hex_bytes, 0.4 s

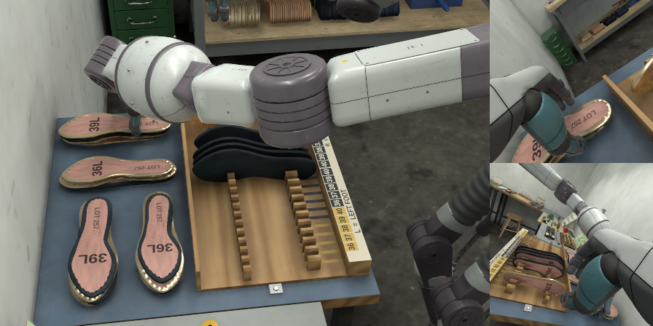R -45 779 1412, 5 91 -42, -10 -41 -91, 37, tips 21 29 153, 30 86 155, 6 87 154. L -236 951 1250, 0 100 3, 9 4 -100, 65, tips 22 -16 153, 29 -101 155, 5 -101 155. Base. Camera 993, 0 66 75, 100 -1 0

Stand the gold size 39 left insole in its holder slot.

800800800800800800B0E80080080080080080080080080080880786F8008008008F68037C48007FF855800801855801800800800
